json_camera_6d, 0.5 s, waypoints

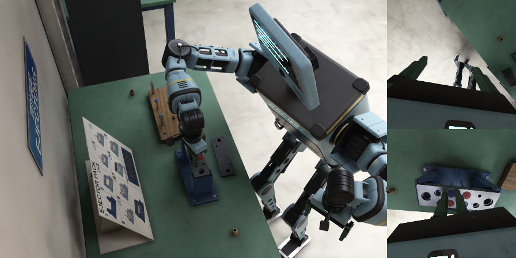R -1 104 1676, 2 63 77, -56 -63 53, 18. L 392 284 1355, 2 63 77, -74 -51 44, 110. Base. Camera 1510, -1 -64 -77
{"right": {"position": [-0.001, 0.104, 1.676], "rotation": [-0.826, 0.444, -0.348, -0.564, -0.633, 0.531], "gripper": 0.018}, "left": {"position": [0.392, 0.284, 1.355], "rotation": [-0.671, 0.584, -0.457, -0.741, -0.508, 0.438], "gripper": 0.110}, "base": [0.000, 0.000, 0.000]}

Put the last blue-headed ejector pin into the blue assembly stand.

{"right": {"position": [-0.028, 0.040, 1.691], "rotation": [-0.826, 0.444, -0.348, -0.563, -0.632, 0.532], "gripper": 0.030}, "left": {"position": [0.392, 0.284, 1.355], "rotation": [-0.671, 0.585, -0.457, -0.741, -0.508, 0.438], "gripper": 0.110}, "base": [0.000, 0.000, 0.000]}
